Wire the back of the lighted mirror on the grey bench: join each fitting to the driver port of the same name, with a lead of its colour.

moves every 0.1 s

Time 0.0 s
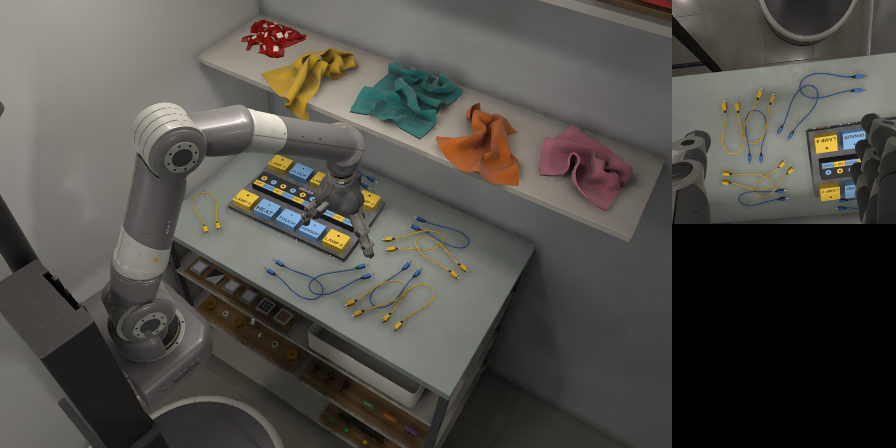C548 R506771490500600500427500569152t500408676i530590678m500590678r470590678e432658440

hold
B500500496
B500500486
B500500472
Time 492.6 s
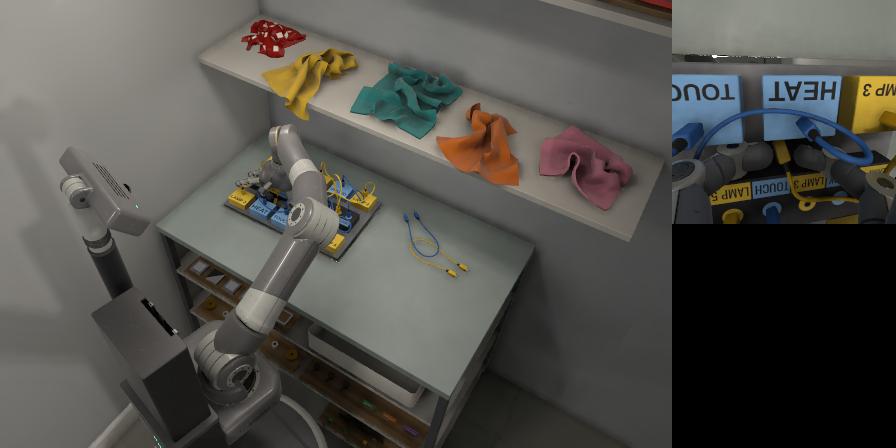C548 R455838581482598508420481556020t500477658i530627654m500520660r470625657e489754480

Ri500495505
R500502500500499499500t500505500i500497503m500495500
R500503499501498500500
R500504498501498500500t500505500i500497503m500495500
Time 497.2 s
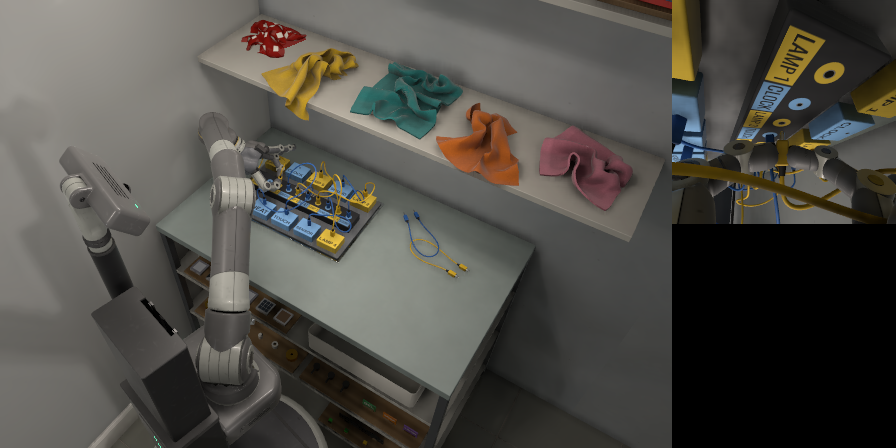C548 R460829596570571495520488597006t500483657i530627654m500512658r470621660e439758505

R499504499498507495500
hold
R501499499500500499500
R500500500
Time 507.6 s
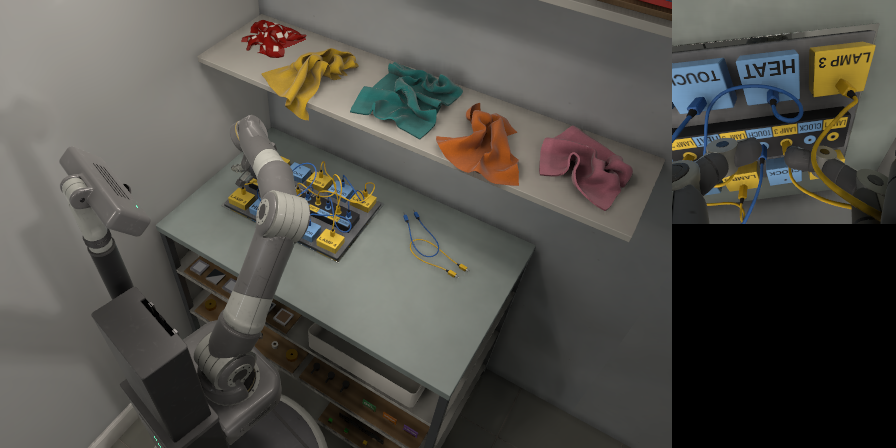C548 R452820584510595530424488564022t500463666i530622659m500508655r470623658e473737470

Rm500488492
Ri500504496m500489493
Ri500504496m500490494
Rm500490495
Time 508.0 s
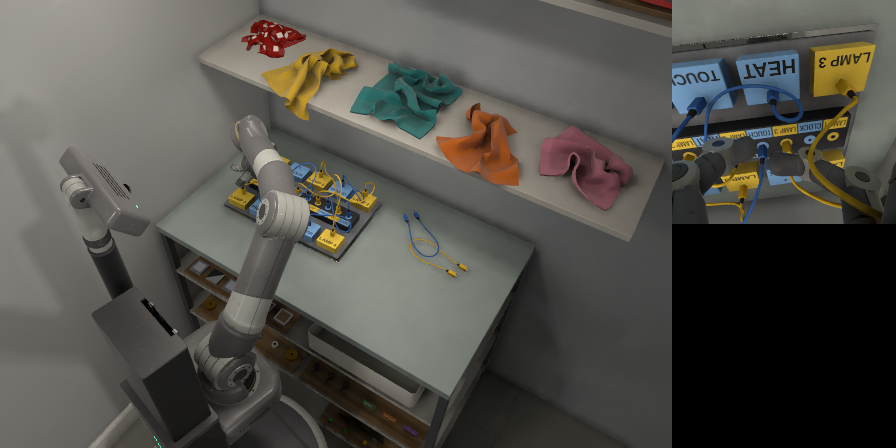C548 R452820584510595530424488564012t500460668i530624658m500495647r470623658e473737470

Rm500491494
Rm500491494
Rt500500501m500491494
Rm500491494
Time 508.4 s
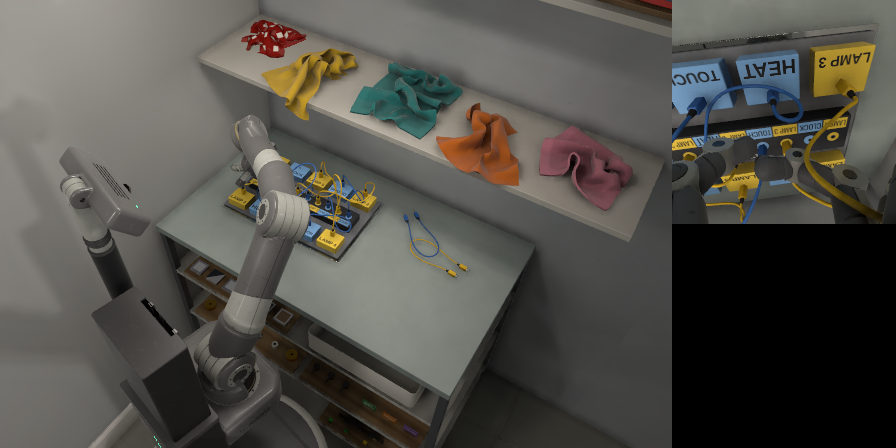C548 R452820584510595530424488564001t500459669i530624657m500484640r470623658e473737470

Rt500499501m500492494
Rm500495496
hold
hold
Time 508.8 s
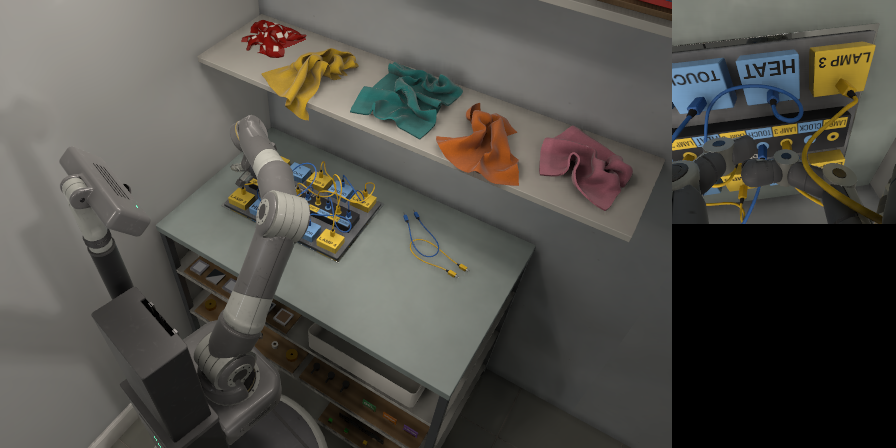C548 R452820584510595530424488564000t500459670i530624657m500477634r470623658e473737470

R502499499t500499501
R503497499499500499500
R503496498499500498500
R502497498499500498500
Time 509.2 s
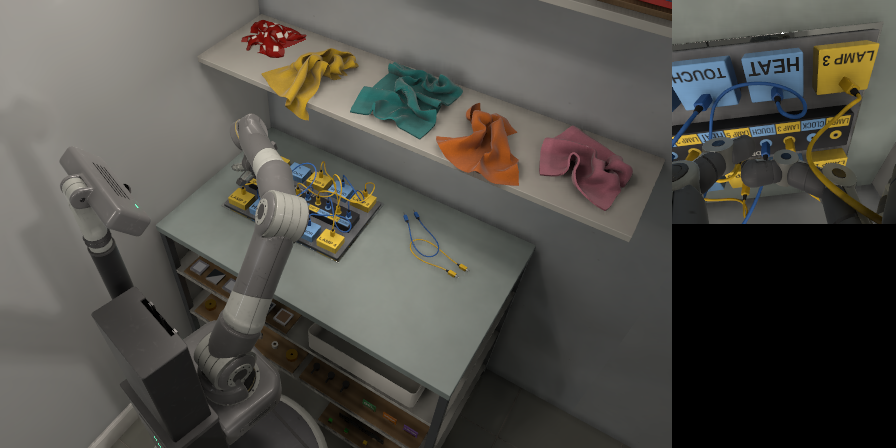C548 R453819583512595529424490564000t500458671i530624657m500477634r470623658e473737470

R502497498498500498500
R503497499498501498500
R503497499499501498500
R503496498499500498500
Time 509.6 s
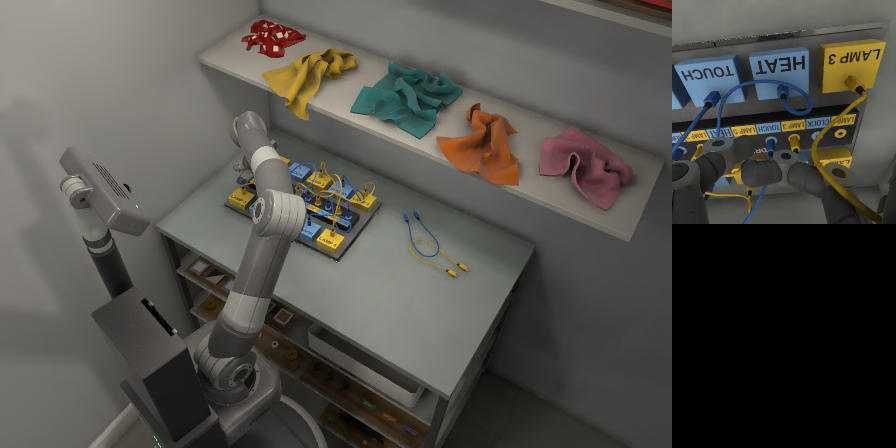C548 R454818583515595526424494565000t500458671i530624657m500477634r470623658e471736471

R503496498499500498500
R503497498499500497500
R502497498
R502496498499501498500
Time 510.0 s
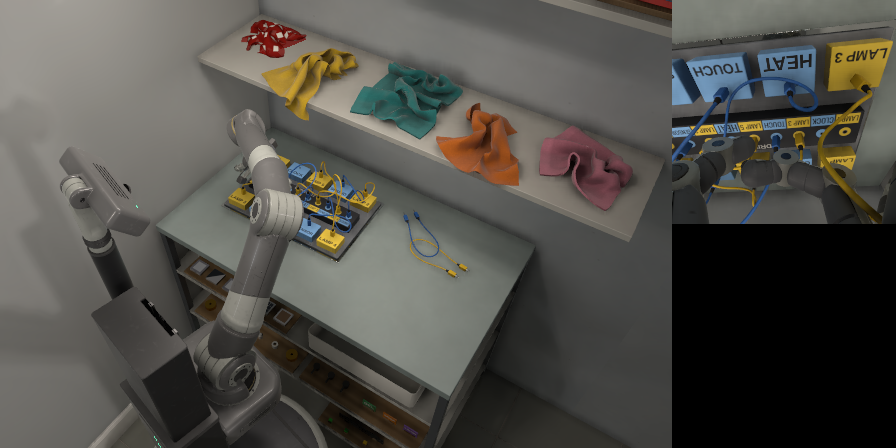C548 R455816582518595525424497565000t500458671i530624657m500477634r470623658e470736470

R503497498498501498500
R502497499
R502496499500500499500
R502495498
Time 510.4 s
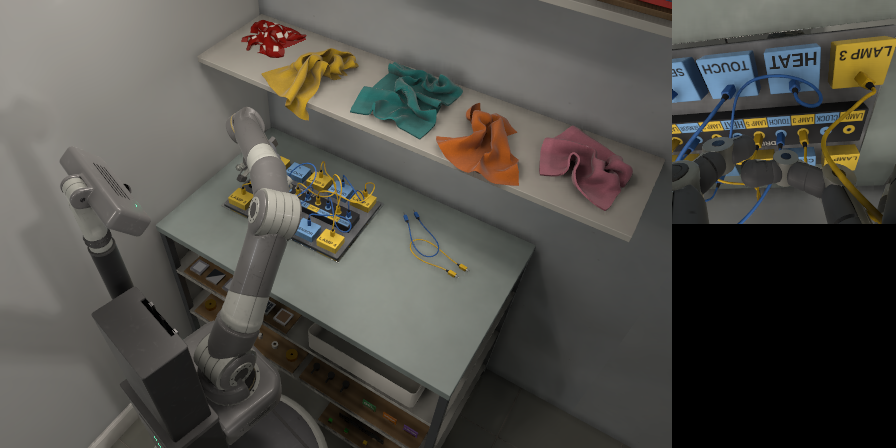C548 R456815581520595524425500566000t500458671i530624657m500477634r470623658e469735471

R501496498500501499500
R502496498
R501495498
R501495498501500499500
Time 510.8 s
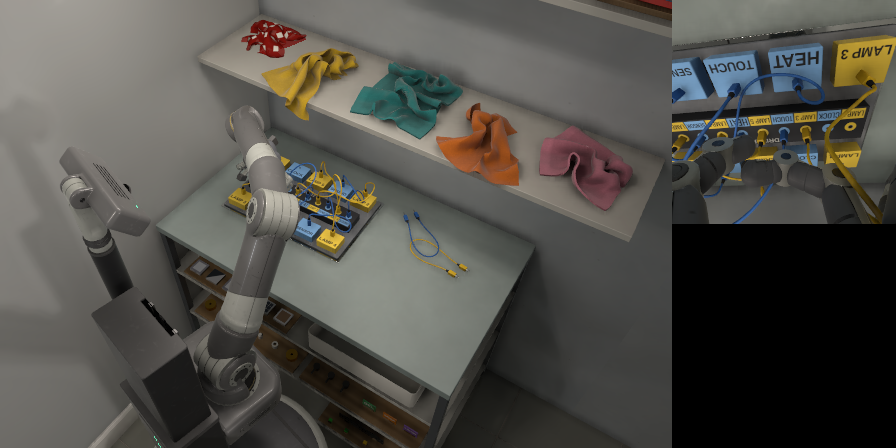C548 R457813580521595523425500566000t500458671i530624657m500476634r470623658e468734470

R501496499501501499500
R501496499
R501495499
R501495498
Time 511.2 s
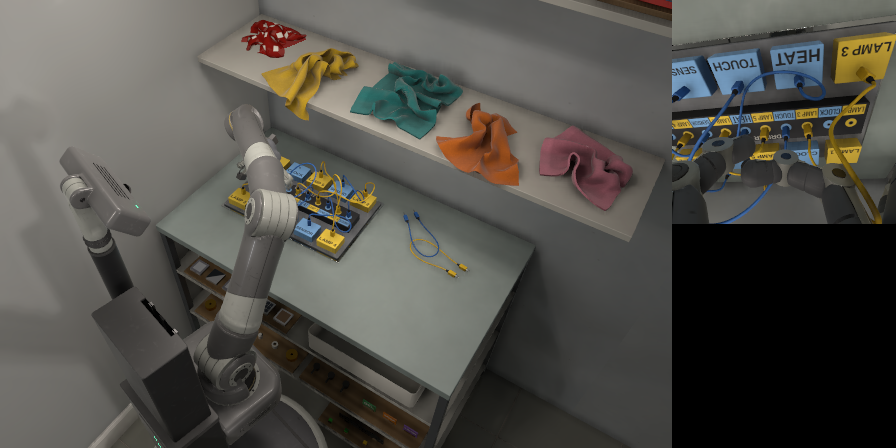C548 R457811580522595524426500567000t500458671i530625657m500477634r470623658e467734468

R501495498501501500500
R501496498
R501496498
R501496499500500499500
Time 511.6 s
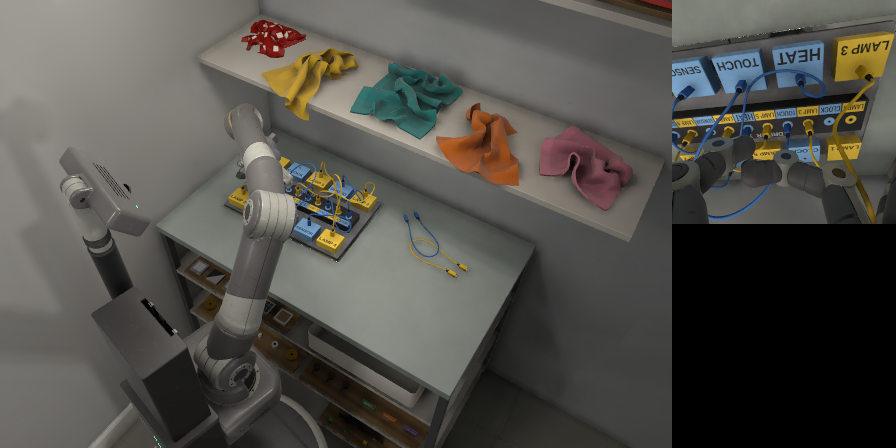C548 R458809579522594525426500568000t500458671i530625657m500477634r470623658e466733467

R501495499500501499500
R501495498
R501496498501501500500
R501496498
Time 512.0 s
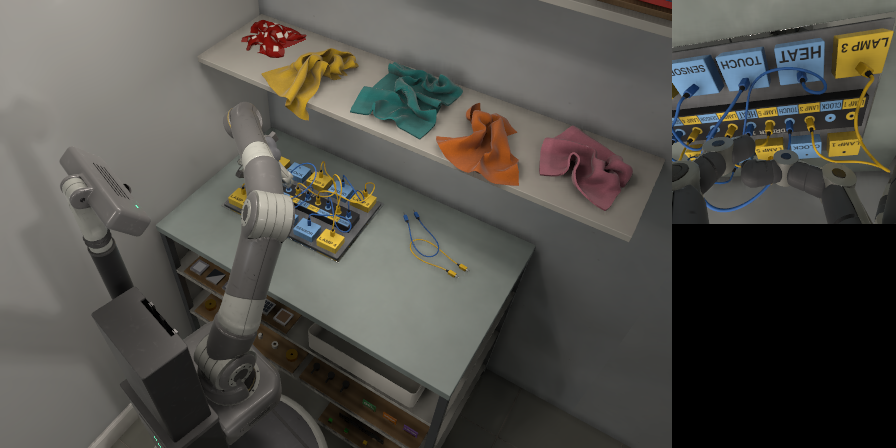C548 R458807578523594525427500569000t500458671i530625657m500477634r470623658e466732466

R501495498
R502495499500500499500
R502495499
R501496498501501499500
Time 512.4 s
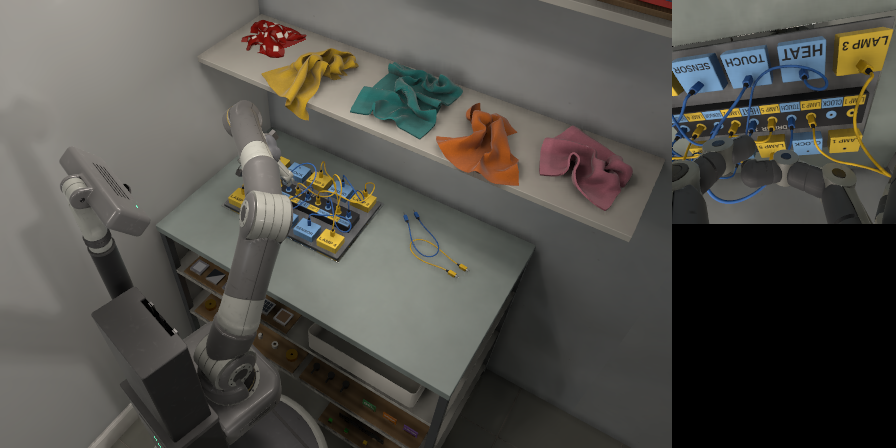C548 R459805578524594525428500569000t500458671i530625657m500477634r470623658e465731465

R501496498
R501496498
R501497499
hold
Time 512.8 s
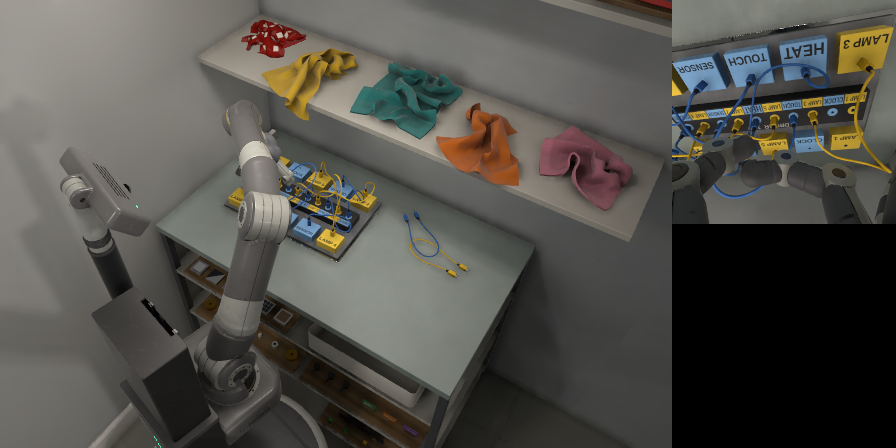C548 R459803577525593526428500569000t500458671i530625657m500477634r470623658e464730463

hold
hold
R505497493500506501500t500520487i500501499m500537524r500503497e502499497
R513493485500513503500m500538524
R523487474500521505500m500532519
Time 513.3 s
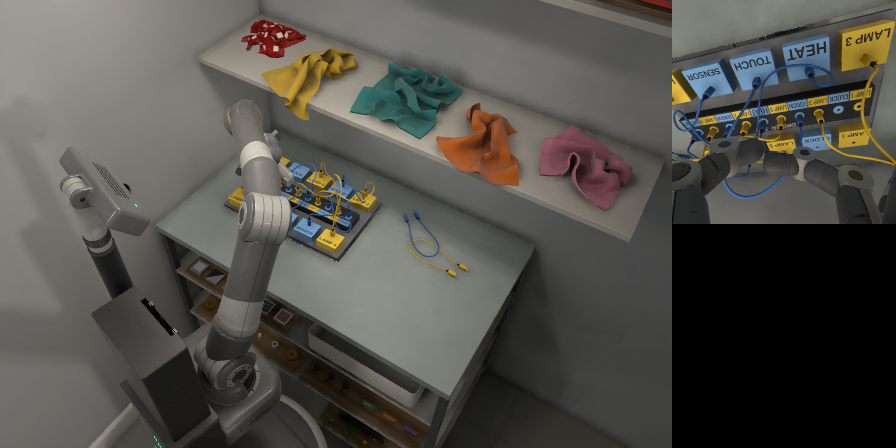C548 R462802574525594524435499576006t500471663i530624658m500500653r470623658e464729461

R530483464500529506500m500520507
R533482461500533507500
R534483462499534509500
R535485467498534511500
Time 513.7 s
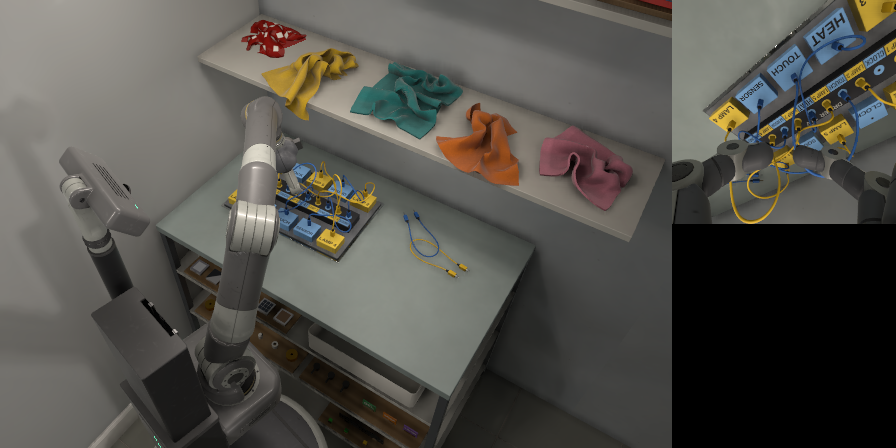C548 R475795557523596512478493597019t500477658i530624658m500519660r470623658e459724450

R534487470499534512500
R534489473500534513500
R533490474501533513500e508499490
R534495475503532512500e505499487
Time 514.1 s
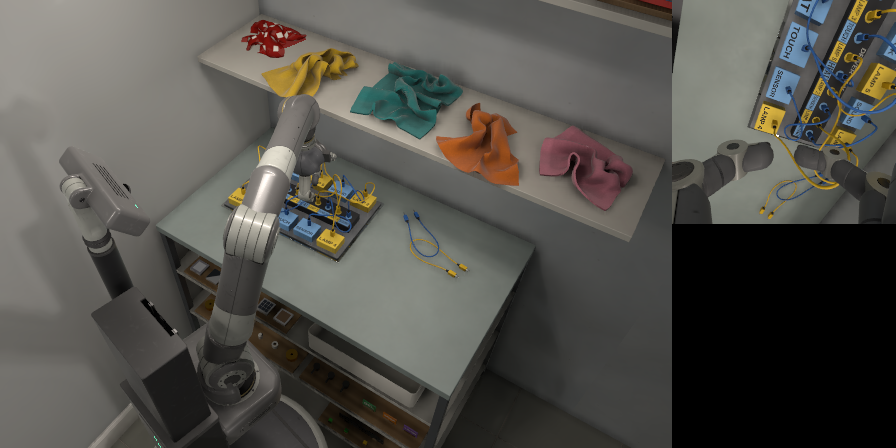C548 R490789545508600505530492595019t500478658i530624658m500520660r470623659e460723445

R534503476504531510500e501498487
R534518479503529507500
R535533483502527503500
R537543486501526501500
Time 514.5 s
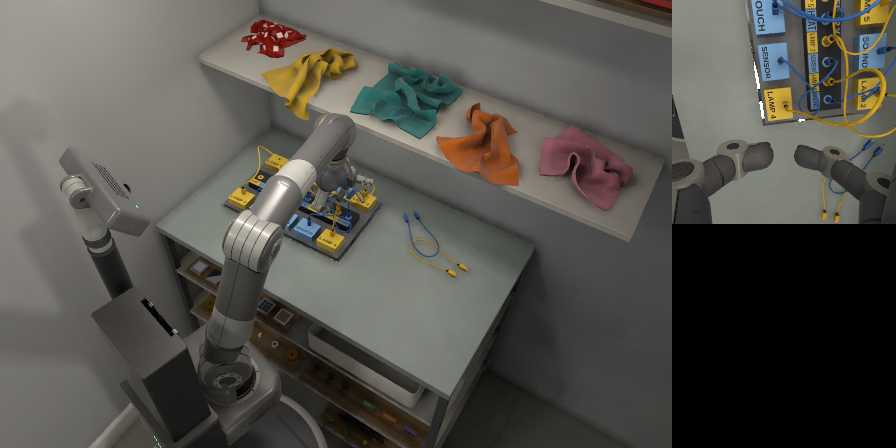C548 R505797535501600509570493571019t500478658i530624658m500520660r470623659e461723440

R537547487501524500500
R538550488501523500500
R537548490501523500500
R537541501500519499500
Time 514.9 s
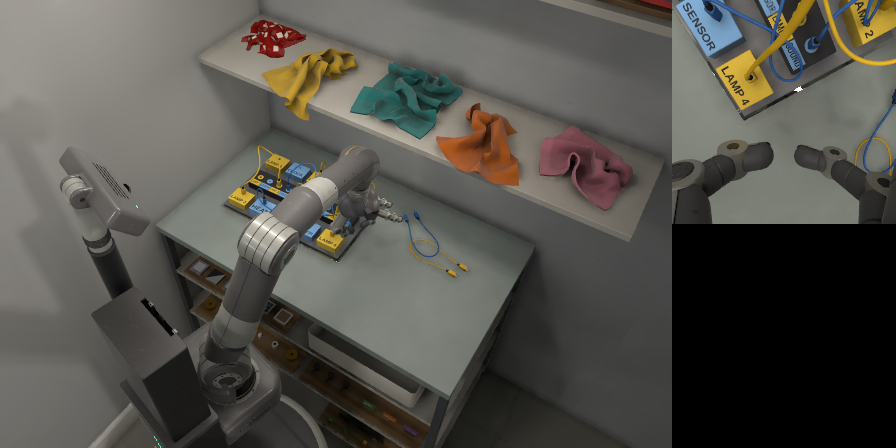C548 R521818529502600509591494541019t500478658i530624658m500520660r470623659e469726441

R538533515500513498500
R540524531500507497500e541526525
R541517542500503497500
R541514547
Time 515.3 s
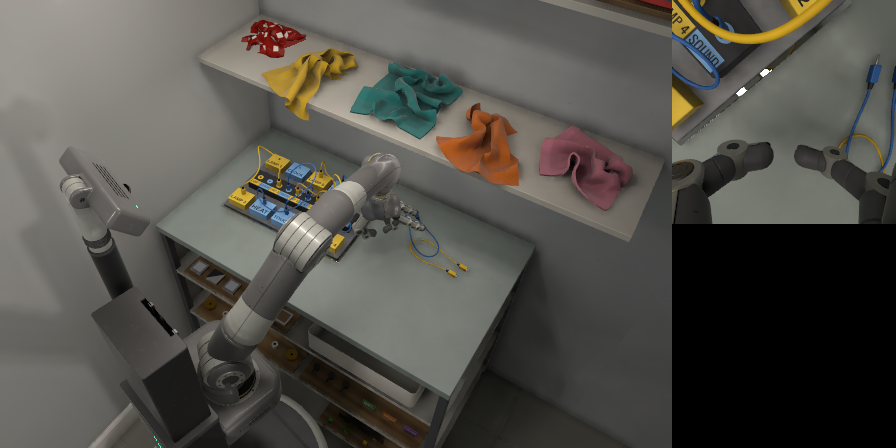C548 R539830540506600508596493527019t500478658i530624658m500520660r470623659e487737452

R540512548499500497500
R537510545
R533510542500499497500
R527508533500499497500
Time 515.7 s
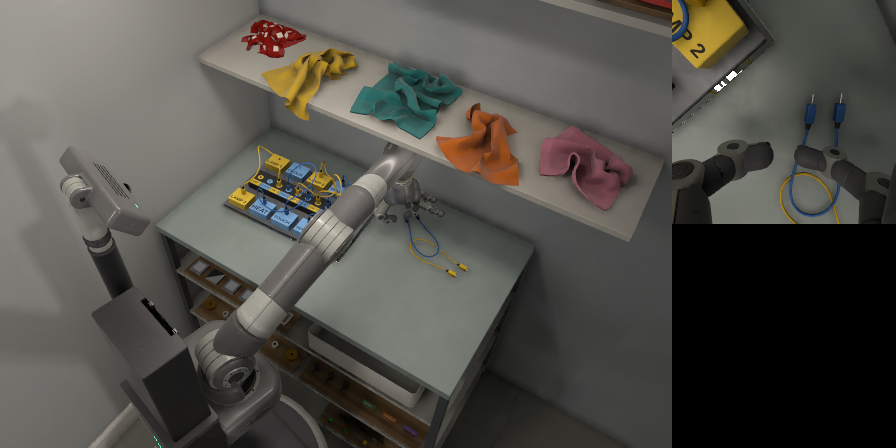C548 R556835559507600506596491527019t500478658i530624658m500520660r470623659e498756472

R519505524500500497500
R511502514
R504500506
hold
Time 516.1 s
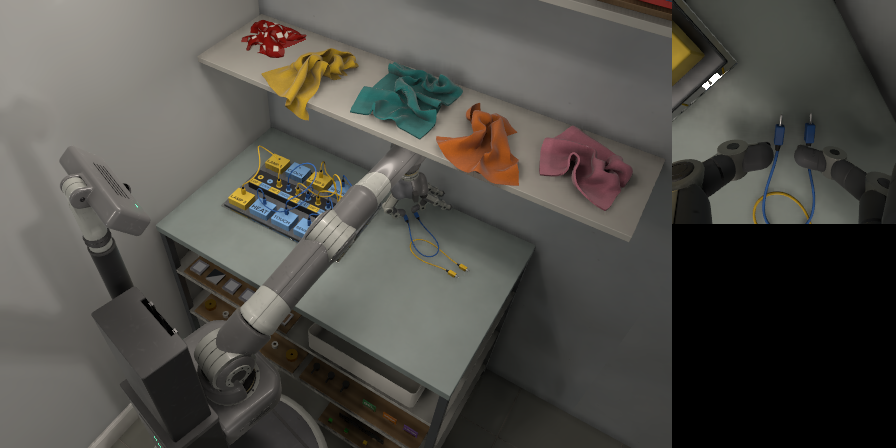C548 R562836566509599506596489527019t500478658i530624658m500520660r470623659e499765480

hold
R500507500501499500500
R499514499
R497516498500498500500
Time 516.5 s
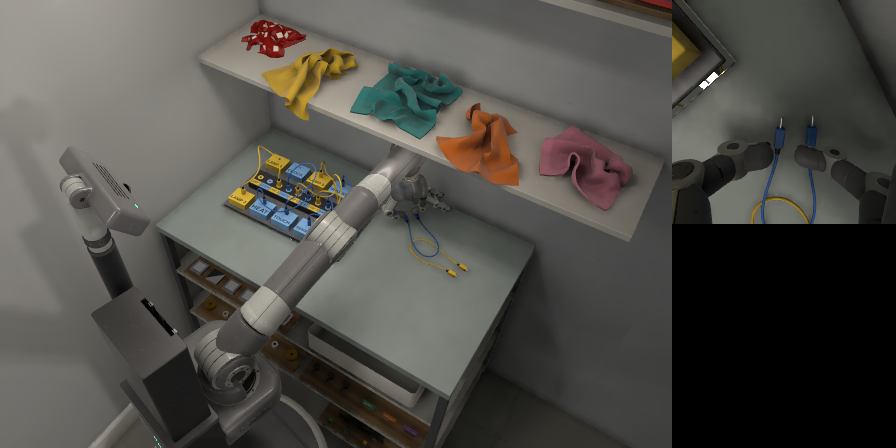C548 R562839566510599506596489527019t500478658i530624658m500520660r470623659e500765479

R494512499500497500500
R492507498500497500500
R490503497500497500500e501493491
R489501497500497501500
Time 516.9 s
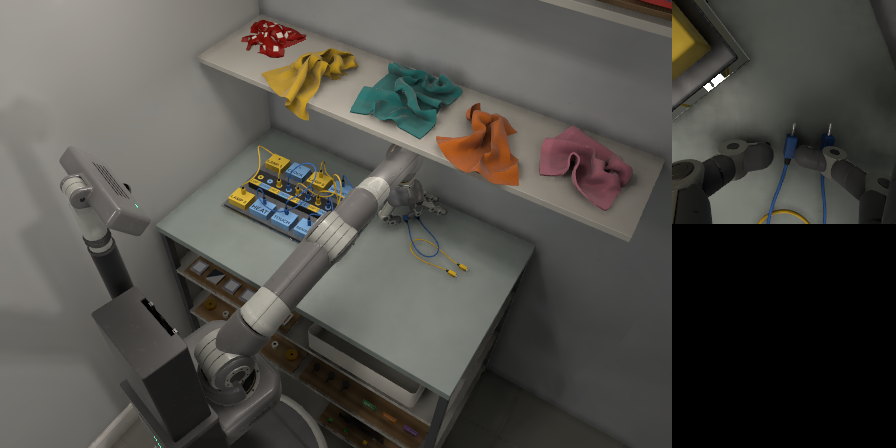C548 R559843565509599507594489531019t500478658i530624658m500520660r470623659e500763477

R489501497499497504500
R490503498498498506500
R493504498497499507500
R497503499498499505500
